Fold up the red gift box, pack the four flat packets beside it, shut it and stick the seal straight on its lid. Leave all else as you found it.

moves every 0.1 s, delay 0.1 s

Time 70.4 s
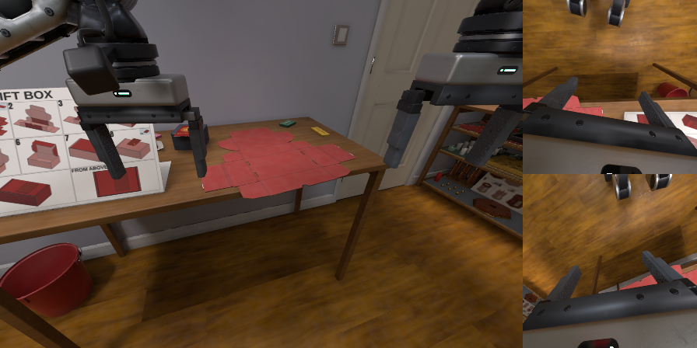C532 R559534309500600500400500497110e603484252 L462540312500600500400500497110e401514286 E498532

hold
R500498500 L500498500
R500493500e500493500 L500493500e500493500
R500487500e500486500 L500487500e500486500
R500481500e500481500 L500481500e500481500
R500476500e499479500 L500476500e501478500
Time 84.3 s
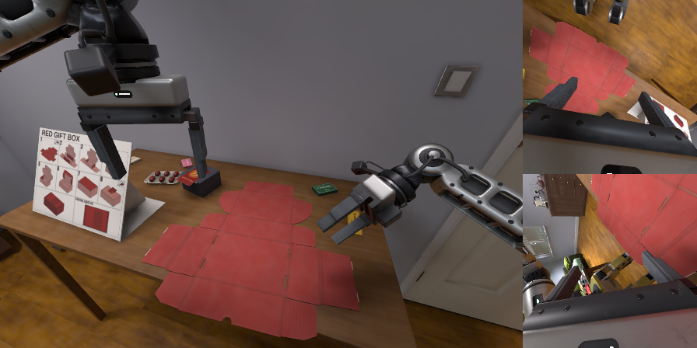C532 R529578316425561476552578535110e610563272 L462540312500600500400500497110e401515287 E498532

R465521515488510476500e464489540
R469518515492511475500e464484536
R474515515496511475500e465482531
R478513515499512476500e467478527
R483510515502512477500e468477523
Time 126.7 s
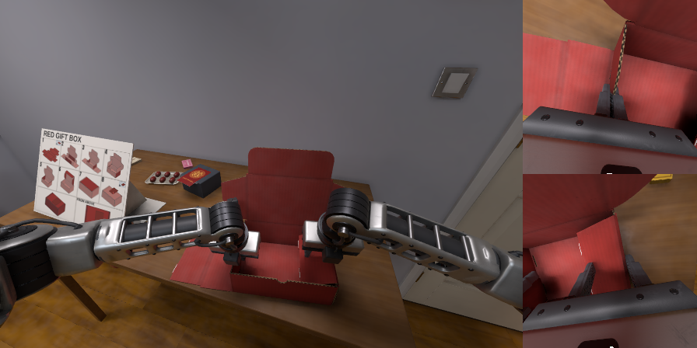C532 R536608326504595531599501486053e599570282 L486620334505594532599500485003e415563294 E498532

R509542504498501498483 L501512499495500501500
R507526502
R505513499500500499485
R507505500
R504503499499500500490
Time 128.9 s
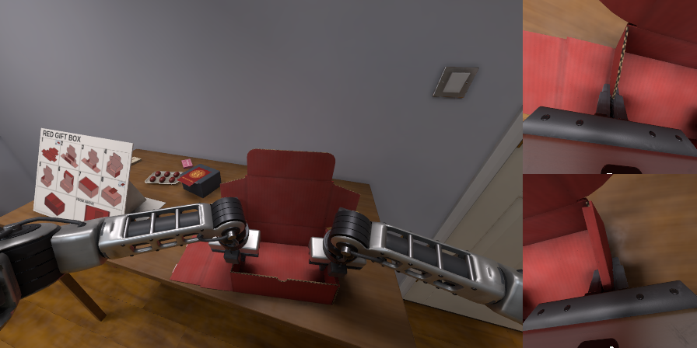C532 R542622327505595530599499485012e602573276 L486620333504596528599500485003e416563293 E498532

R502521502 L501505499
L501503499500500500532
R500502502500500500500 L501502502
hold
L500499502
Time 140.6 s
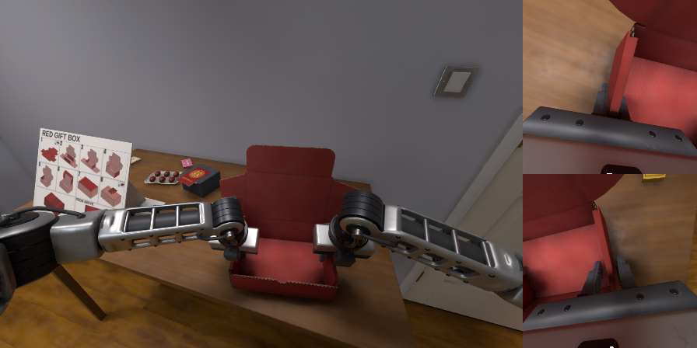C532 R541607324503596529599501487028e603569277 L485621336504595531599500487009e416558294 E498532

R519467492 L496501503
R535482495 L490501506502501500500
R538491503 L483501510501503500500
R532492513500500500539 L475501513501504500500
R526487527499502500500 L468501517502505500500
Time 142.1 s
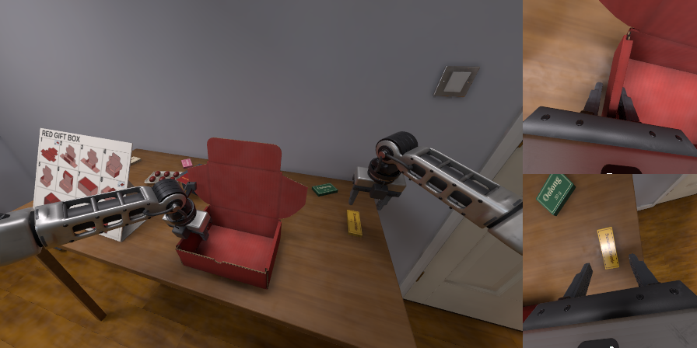C532 R578602363507597524595501470067e602559283 L453621352509595530595500470028e398554286 E498532

R502511504501501499500 L499483496e493489497
L497469491
L496457486
L496451486
L497453489
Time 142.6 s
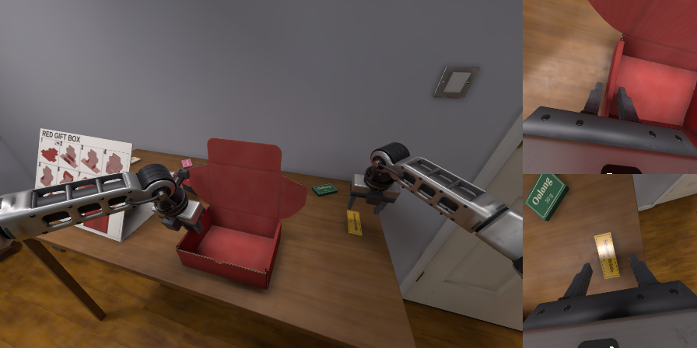C532 R579607365508597525595500469067e600561284 L452606347509594531595500470028e393548283 E498532

L498471493
hold
L500500500
hold
hold
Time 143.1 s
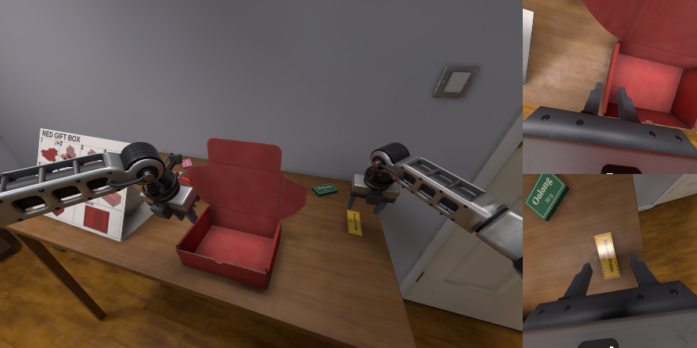C532 R579607365508596525595500469067e600561284 L451596345509595531595500470028e391543281 E498532

hold
L500500500
L500499499
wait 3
R496519503499502501500 L491479498503495501507
R493536505498504501500 L482457496505490502500
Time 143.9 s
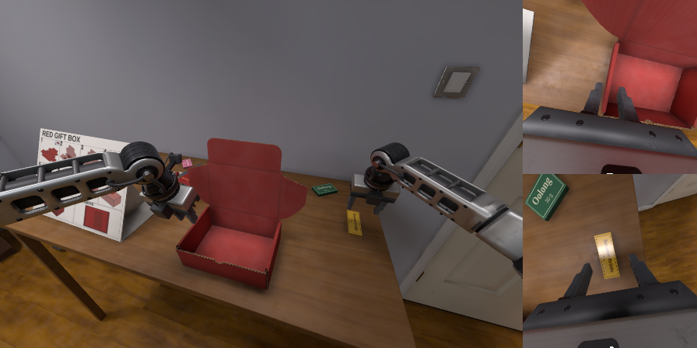C532 R579607365508596525595500469067e600561284 L451596345509595531595500470028e391543281 E498532

R495539504 L477449494506488502500
R499531504 L475451494506488502500e488478486
R500518502500500500500 L473451494506488501500
R500506501500500500461 L472452495506488501500
R500500500 L469454495507488501500
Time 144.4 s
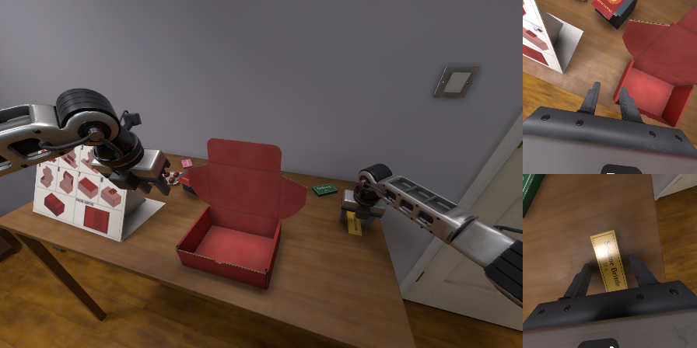C532 R577623367508597523594500465067e594567286 L437568342498590543600505493035e384533274 E498532

R500498500 L468454495508489500500
R500488500 L466456495508488500500
R499476498501500500500 L464458495509487500500
R491470486505497501500 L461464495510486499500
R483470471508494502500 L460470496511486498500
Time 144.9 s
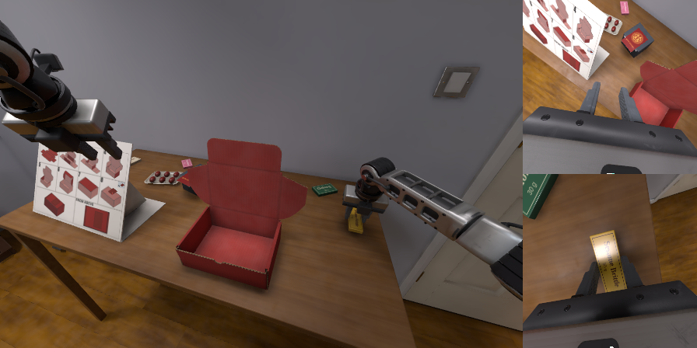C532 R576617366508597524594501466039e596565286 L419544339487582555598504517035e378527264 E498532

R478469463510492502500 L471480497509490498500
R474467461511490502500 L488492499
R471468460511488501500
R470468460511486500500
R467468461510483499500 L500501500
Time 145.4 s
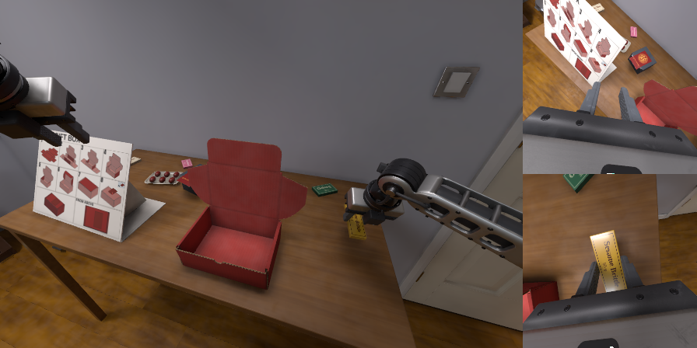C532 R563599346500590544599508485039e611562271 L409537338482577562596499528035e375527258 E498532

R463469463509480497500
R458474469507477494500 L500501500500499500500
R453480476506473492500
R449487486502470490500
R447495496499470489500
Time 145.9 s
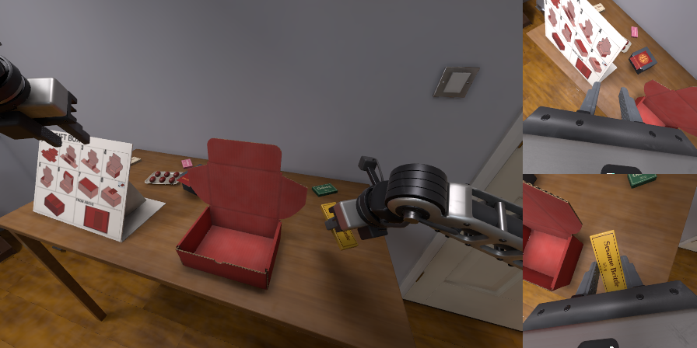C532 R541586330487583554596497528039e612560271 L409537338482577561596500529035e375527258 E498532

R445502505496470489500
R444508510494471490500
R443511512492473492500
R443512514492474493500
R443513514491476494500
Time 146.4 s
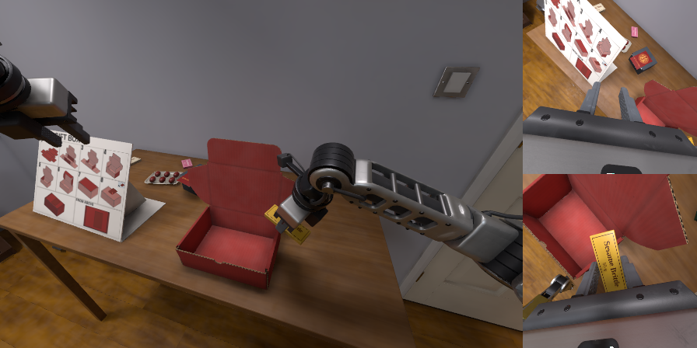C532 R511589334479591534566488574039e590561291 L409537338482577561596500529035e375527258 E498532

R443514513491478496500
R443514512490479498500
R444514511490480498500
R461510508494486499500
R484504504
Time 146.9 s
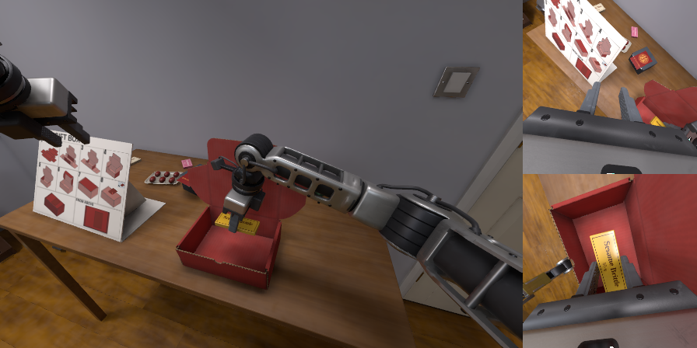C532 R481596341477597508531499595039e559558303 L409537338482577561596500529035e375527258 E498532

R498501502500500501500
hold
L499500500
hold
hold
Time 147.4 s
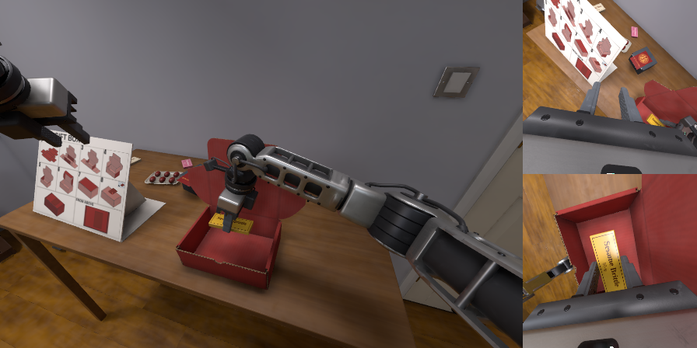C532 R479596341476597507529500596039e554557303 L409537338482577561596500529035e375527258 E498532

R501514500
R501529499
R501536499
R500535500
R500534500
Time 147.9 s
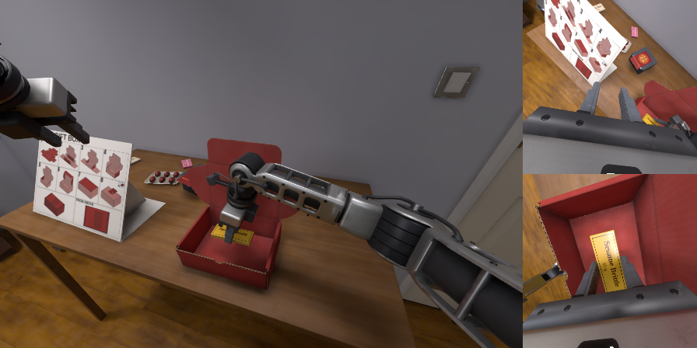C532 R479608341476597507529500596039e554562302 L409537338482577561596500529035e375527258 E498532

R500532499
R500525499
R500516500
R500508500
R500503500500500500517
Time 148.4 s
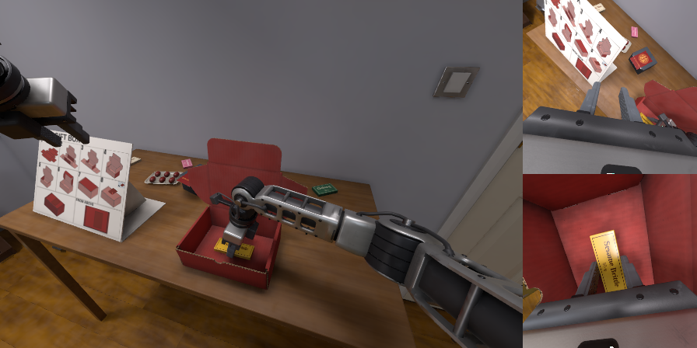C532 R479622341476597507530500596039e553568299 L409537338482577561596500529035e375527258 E498532

hold
hold
hold
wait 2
R500479500
R500457500
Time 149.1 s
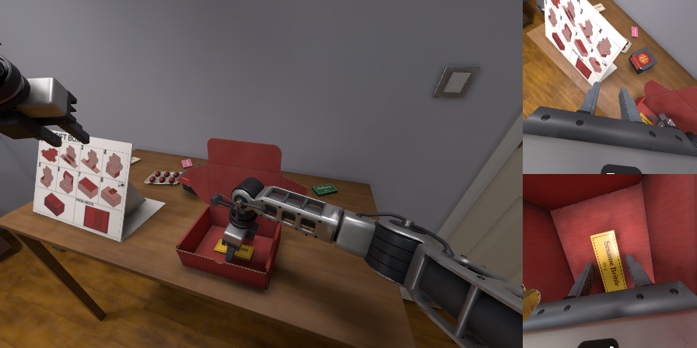C532 R479621341477597507529500596056e553568299 L409537338482577561596500529035e375527258 E498532

R500448501
R504452499499501500524
R523461494496508499500
R543470489493516498500
R553474488493519497500e540498496
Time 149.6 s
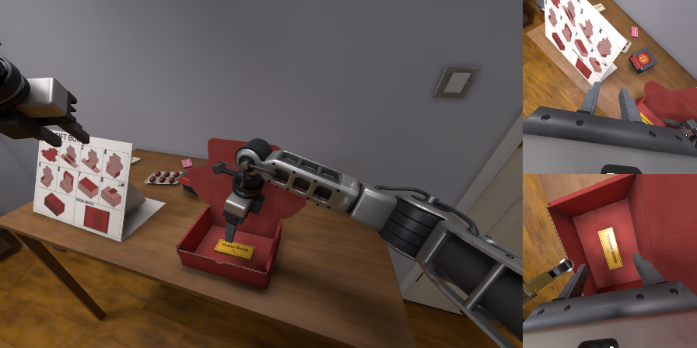C532 R486597339478597506537503593080e558558303 L409537338482577561596499529035e375527258 E498532

R554474488494520497500 Le500498499
R553475488494520496500e540489493
R553474489495520496500e542478492
R554473490496520496500e545469489
R554473490497520495500e543466486
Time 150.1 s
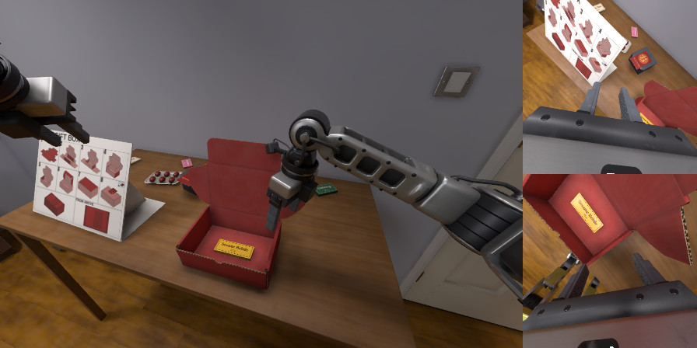C532 R514582333485599504568508572080e581553299 L409537338482577561596499529035e375526257 E498532

R554472490498521495500e538469483
R553472491499521495500e537468479
R553472493501521495500e535472475
R554471493503521495500e533475472
R554471494505522495500e530477470
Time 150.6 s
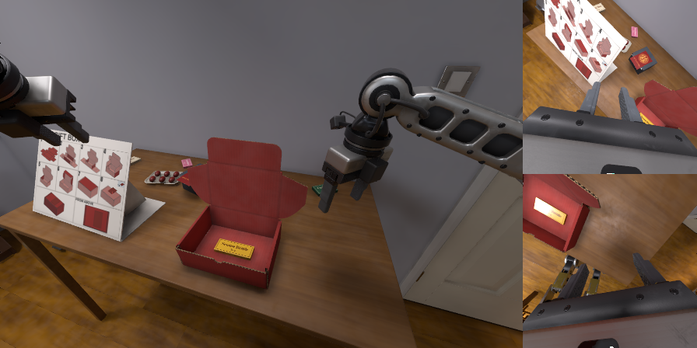C532 R543567328495600508591501541080e602536288 L409537338482577561596500529035e375527257 E498532

R553471495506522495500e527480469
R553472497508522496500e524485468
R554471500511522496500e522488467
R556473502514522496500
R556474504516522496500
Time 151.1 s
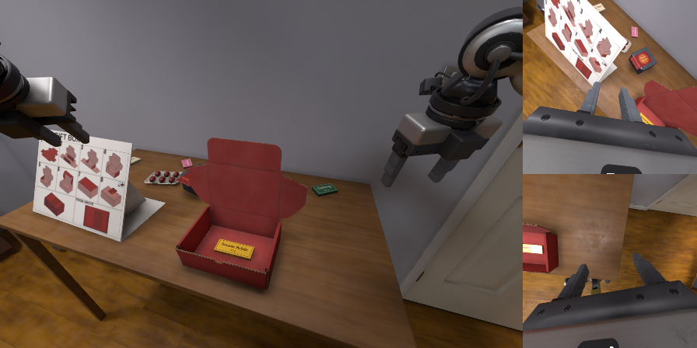C532 R572551326509597523600491500080e616526271 L409537338482577561596500529035e375526257 E498532

R556475508518522497500
R557476511521521498500
R556479515524520499500
R552483516523518500500
R532489511515511500500
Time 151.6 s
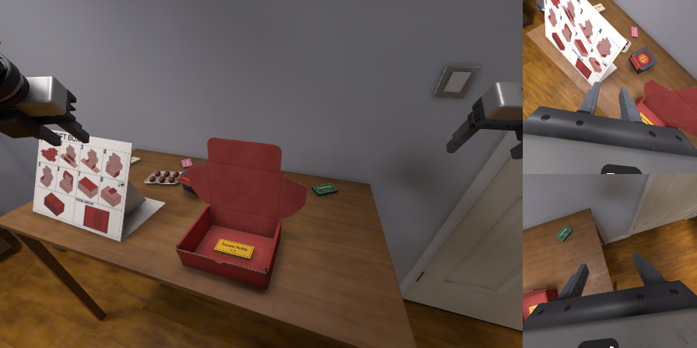C532 R603539331526582551591497458080e624529254 L409537338482577561596500529035e375526258 E498532

R511496504
hold
hold
hold
hold
R499500501
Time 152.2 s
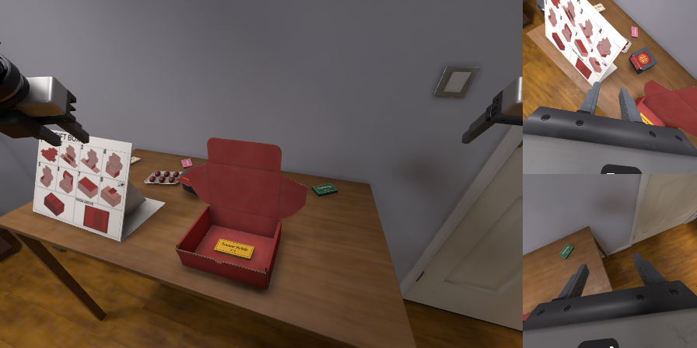C532 R608537333530577556588501453080e626530249 L409537338482577561596500529035e375526257 E498532

R498501501
hold
hold
hold
B498500505
B494500518
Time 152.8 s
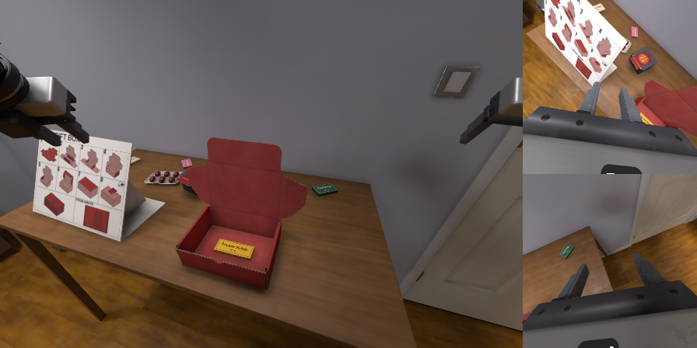C532 R608537333530577556588500453080e626530250 L409537338482577561596500529035e375526257 E498532

R500499500 L499500499 B487500536
R499499500 B482499551
B479499559
R499500500 L500500499 B479499559
B482499551
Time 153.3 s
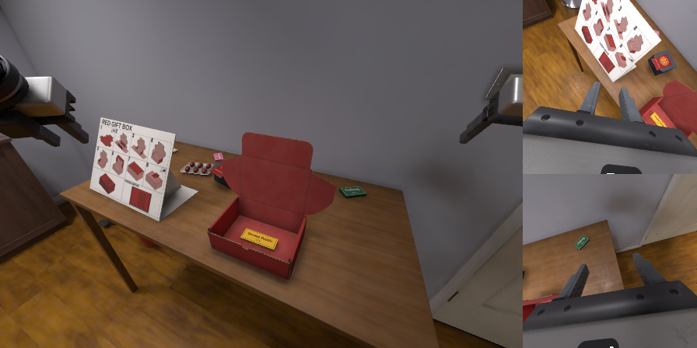C532 R608537334529577556588501453080e626530248 L409537338482577561596500529035e376526261 E498532

R500500500 L500500500 B488499536
B495500518
R502501501 L502500502 B506500511
R502500500 B520500520
R500501502 B536501536
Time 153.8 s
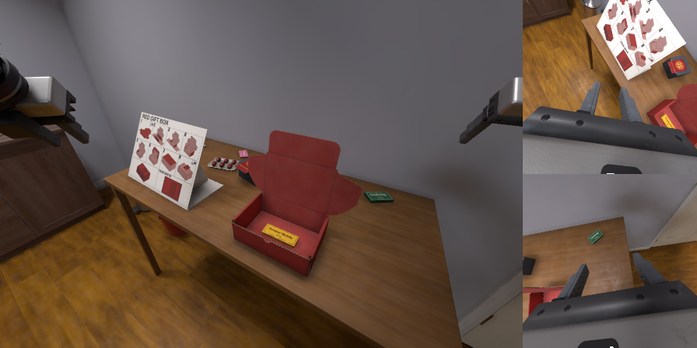C532 R608537334530577556588501453080e626530249 L409537338482577562596499529035e375527258 E498532

L498502502 B548502550
B555503558
R499500501 B555503559
B550503553
B539502543
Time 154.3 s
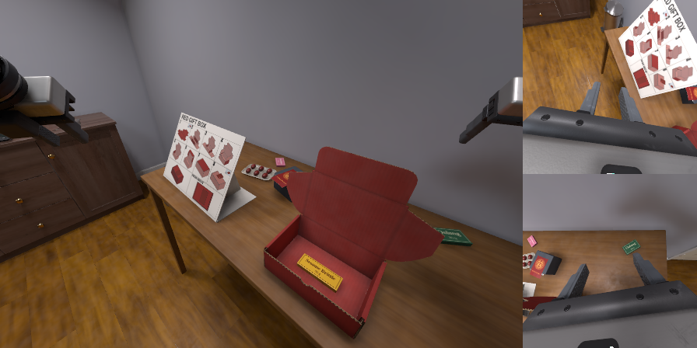C532 R607537334529577556588500453080e626530244 L409537338482577561596500529035e375526257 E498532

B525501528
R501499497
R502499496 L502498499
R502499497501500500500
R500500500 L500500500
